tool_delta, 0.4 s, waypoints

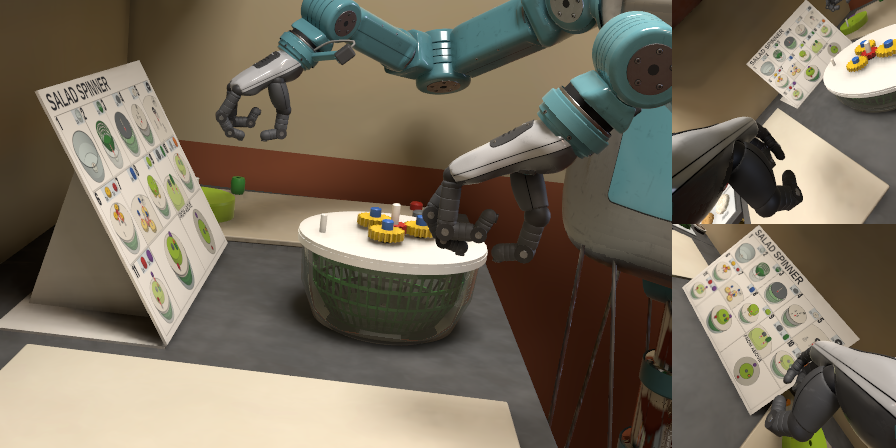R -99 236 1347, 0 100 0, -95 -1 -30, 11, tips 17 28 106, 17 65 108, 6 43 74. L 152 226 800, 0 100 0, 97 0 -23, 10, tips 18 -29 107, 18 -65 108, 7 -44 74. Base. Camera 402, 3 25 97, 99 -11 0

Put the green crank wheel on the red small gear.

R348535539500500506501t500500501i500500500m500500499 L500500500500500500501t500500500i500500500m500500500 B500500500
